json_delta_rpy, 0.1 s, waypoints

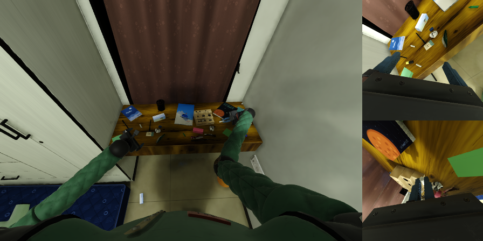R 863 -376 66, 30 62 -72, -83 -21 -52, 9. L 606 281 211, 76 -6 -65, -56 -57 -60, 110. Base. Camera 139 2 911, 65 -1 -76, -1 -100 0

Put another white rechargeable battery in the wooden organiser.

{"right": {"position": {"x": 3.0, "y": 20.6, "z": 5.2}, "rotation": {"roll": -6.4, "pitch": -11.2, "yaw": 13.0}, "grip": 0.00}, "left": {"position": {"x": -0.4, "y": -0.9, "z": 0.4}}, "base": {"forward": -0.5, "left": 0.4, "turn_left": 0.0}}
